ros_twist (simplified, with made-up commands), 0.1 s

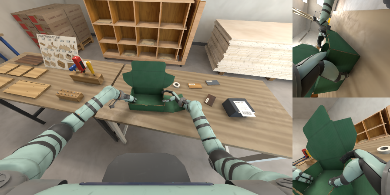R 522 -118 77, 5 96 -27, 99 -2 10, 59, tips 15 4 105, 18 75 105, 7 76 105. L 521 110 19, 37 -5 -93, 1 100 -5, 10, tips 13 -29 105, 17 -51 104, 4 -52 104. Base. Head 0 49. Camera 89 0 608, 62 0 -78, 0 -100 0

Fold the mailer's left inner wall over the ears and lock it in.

right_twist: {linear: {x: -0.005, y: 0.003, z: -0.015}, angular: {x: 0.00, y: 0.04, z: -0.01}}
right_gripper: {position: 0.058}
right_thumb: {thumb_x: 0.000, thumb_y: 0.000, thumb_z: 0.000}
right_index: {index_x: 0.000, index_y: 0.000, index_z: 0.000}
right_middle: {middle_x: 0.000, middle_y: 0.000, middle_z: 0.000}
left_twist: {linear: {x: -0.008, y: 0.003, z: -0.044}, angular: {x: -0.08, y: -0.13, z: -0.05}}
left_gripper: {position: 0.000}
left_thumb: {thumb_x: 0.000, thumb_y: 0.000, thumb_z: 0.000}
left_index: {index_x: 0.000, index_y: 0.000, index_z: 0.000}
left_middle: {middle_x: 0.000, middle_y: 0.000, middle_z: 0.000}
cmd_vel: {linear: {x: 0.000, y: 0.000}, angular: {z: 0.00}}
head: {pan: 0.00, tilt: 0.00}
